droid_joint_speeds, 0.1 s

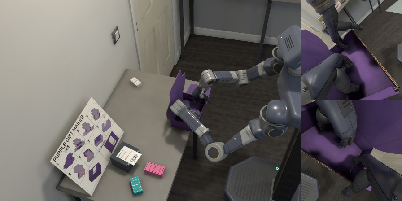R joints 13 45 -51 92 20 -112 40, 467 -86 907, -37 -13 -92, 93 -5 -36, 96, tips 15 -8 124, 21 108 123, 4 106 125, -12 105 121, -29 102 104. L joints 21 55 -56 67 73 -79 -59, 540 41 888, 6 2 -100, -2 100 2, 59, tips 15 -9 125, 21 -81 124, 4 -84 125, -12 -84 121, -28 -87 109. Torso joints 588. Base. Camera 172 1191 2377, 30 -60 -74, -93 -35 -9

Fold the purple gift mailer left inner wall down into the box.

[0.24, 0.55, -0.45, 0.11, 0.72, -0.14, 0.43, 0.00, 0.000, 0.000, 0.000, 0.000, 0.000, 0.000, -0.001, -0.009, 0.004, 0.000, 0.000, 0.000, 0.000, 0.000, 0.000, 0.01, 0.00, 0.00, 0.04, -0.01, -0.01, 0.03, 0.37, 0.000, 0.000, 0.000, 0.000, 0.000, 0.000, 0.000, 0.000, 0.000, 0.000, 0.000, 0.000, 0.000, 0.000, 0.000, -0.004, 0.000, 0.000, 0.00]
